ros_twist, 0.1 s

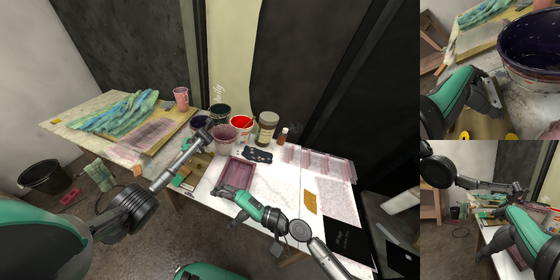R 329 61 93, -13 70 -70, 61 61 50, 96, tips 15 -12 123, 21 106 124, 4 106 125, -13 107 122, -28 104 102. L 617 283 23, 27 -3 -96, -8 -100 1, 68, tips 16 10 123, 15 -102 125, 6 -43 74, -10 -40 66, -22 -39 60. Base. Camera 140 25 595, 69 23 -69, 29 -96 -4

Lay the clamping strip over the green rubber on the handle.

right_twist: {linear: {x: 0.000, y: 0.000, z: 0.000}, angular: {x: 0.00, y: 0.00, z: 0.00}}
right_gripper: {position: 0.096}
right_thumb: {thumb_x: 0.000, thumb_y: 0.000, thumb_z: 0.000}
right_index: {index_x: 0.000, index_y: 0.000, index_z: 0.000}
right_middle: {middle_x: 0.000, middle_y: 0.000, middle_z: 0.000}
right_ring: {ring_x: 0.000, ring_y: 0.000, ring_z: 0.000}
right_little: {little_x: 0.000, little_y: 0.000, little_z: 0.000}
left_twist: {linear: {x: 0.000, y: 0.005, z: 0.003}, angular: {x: 0.01, y: -0.04, z: 0.00}}
left_gripper: {position: 0.066}
left_thumb: {thumb_x: 0.000, thumb_y: -0.040, thumb_z: 0.005}
left_index: {index_x: 0.000, index_y: 0.031, index_z: 0.006}
left_middle: {middle_x: 0.000, middle_y: 0.000, middle_z: 0.000}
left_ring: {ring_x: 0.000, ring_y: 0.000, ring_z: 0.000}
left_little: {little_x: 0.000, little_y: 0.000, little_z: 0.000}
cmd_vel: {linear: {x: 0.000, y: 0.000}, angular: {z: 0.00}}
